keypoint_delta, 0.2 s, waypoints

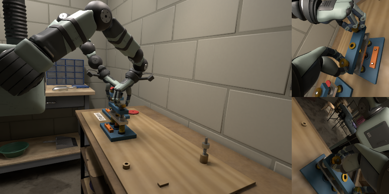R -92 189 768, 0 100 0, -78 0 -62, 23, tips 13 21 105, 20 57 105, 5 56 105, -9 34 55. L -153 190 883, 0 100 0, -100 0 6, 23, tips 13 -22 104, 20 -58 105, 5 -57 105, -8 -34 55. Base. Camera 353, 1 19 98, 100 -6 0

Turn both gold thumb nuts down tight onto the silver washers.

R501501500491500481507499522t502522493i498490497m500493496r500500497 L500501500519500508482500491t502482494i499511497m499510496r500500498 B500500500
